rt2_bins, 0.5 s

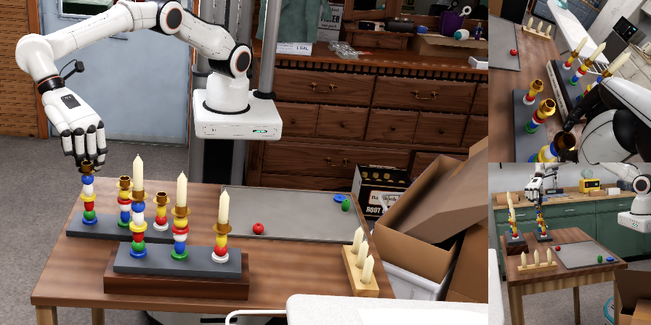R 625 -407 200, 0 6 -100, 71 70 4, 15, tips 15 42 176, 27 91 178, 9 64 99, -14 59 88, -31 58 80. Camera 1935 -219 874, -88 14 -45, 12 99 8

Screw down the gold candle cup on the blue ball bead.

0 128 128 128 128 128 128 255 128 142 128 130 114 126 128 128 128 128 128 128 128 128 128
